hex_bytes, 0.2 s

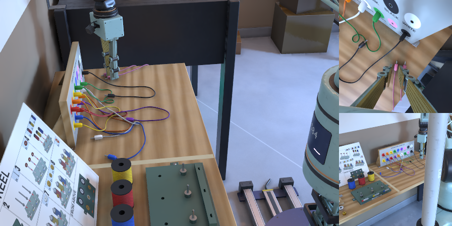R -245 740 1409, 0 100 0, -56 0 83, 22. Base. Camera 766, -1 56 83, 100 2 0

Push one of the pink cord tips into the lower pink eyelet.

800800800800800800FFC800800800
